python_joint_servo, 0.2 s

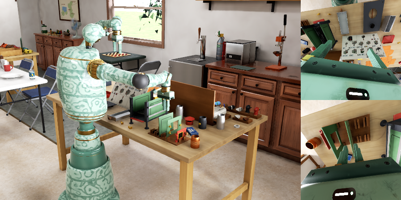R joints 88 64 -92 104 113 -101 52, 452 -361 187, 1 -5 -100, -34 94 -6, 19. L joints 145 44 -97 117 -87 122 -148, 309 170 499, 0 0 -100, 0 100 0, 110. Torso joints 378. Base. Camera -436 -2069 872, 39 87 -31, 91 -41 0
right.servo_j([1.528, 1.125, -1.602, 1.815, 1.973, -1.763, 0.903])
right.gripper.move(0.019)
left.servo_j([2.532, 0.761, -1.690, 2.039, -1.526, 2.133, -2.578])
left.gripper.move(0.110)
torso.move(0.378)
base.move(0.000, 0.000, 0.000)

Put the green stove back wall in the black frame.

right.servo_j([1.491, 1.122, -1.603, 1.802, 1.931, -1.721, 0.880])
